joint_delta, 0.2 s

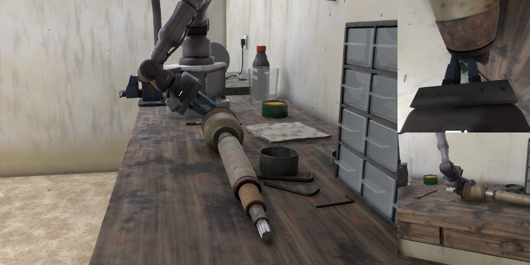R joints 57 67 -33 88 78 91 -63, 208 -365 974, 70 45 -56, -52 -22 -82, 17. Camera 626 -1290 1169, -42 87 -25, 90 43 -2

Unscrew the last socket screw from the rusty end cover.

R485494492506494485504499
